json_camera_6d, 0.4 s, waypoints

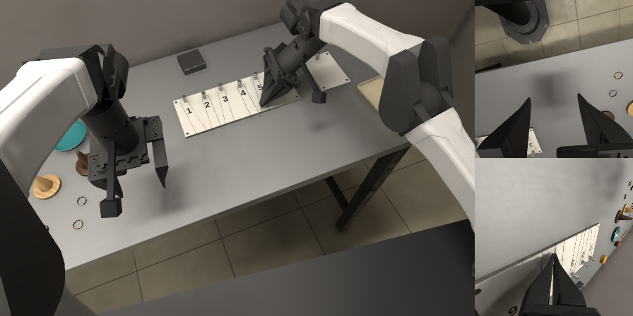R 64 -134 774, -64 51 57, -73 -19 -65, 1. L -172 54 575, 5 49 87, -97 23 -7, 75. Camera 627, -6 -50 -86
{"right": {"position": [0.064, -0.134, 0.774], "rotation": [0.228, 0.836, -0.500, -0.732, -0.191, -0.654], "gripper": 0.001}, "left": {"position": [-0.172, 0.054, 0.575], "rotation": [0.235, 0.839, -0.491, -0.971, 0.230, -0.071], "gripper": 0.075}}

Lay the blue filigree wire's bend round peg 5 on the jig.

{"right": {"position": [0.064, -0.134, 0.774], "rotation": [0.228, 0.836, -0.500, -0.732, -0.191, -0.654], "gripper": 0.016}, "left": {"position": [-0.172, 0.054, 0.575], "rotation": [0.235, 0.840, -0.489, -0.971, 0.230, -0.071], "gripper": 0.075}}
